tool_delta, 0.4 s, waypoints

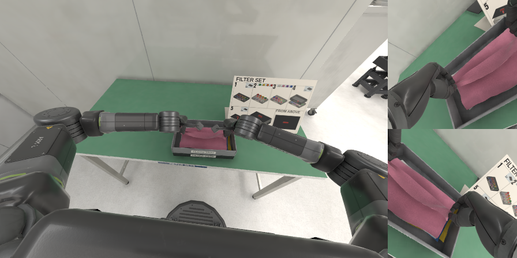R 160 536 375, 0 100 0, -4 0 100, 0, tips 15 49 122, 16 63 124, 7 45 63, -10 43 56, -22 42 51. L -54 528 390, 0 100 0, -14 0 -99, 0, tips 16 -47 122, 16 -61 124, 7 -45 63, -10 -42 56, -22 -42 51. Base. Head 6 52. Camera 634, 0 79 61, 100 0 0

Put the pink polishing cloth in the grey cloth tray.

R502489512500500502500t502515493i502485495m500500501r500499501l501500500 L500512512500500501500t501485493i502516494m500501501r500500500l501501501 B500499500 E501500
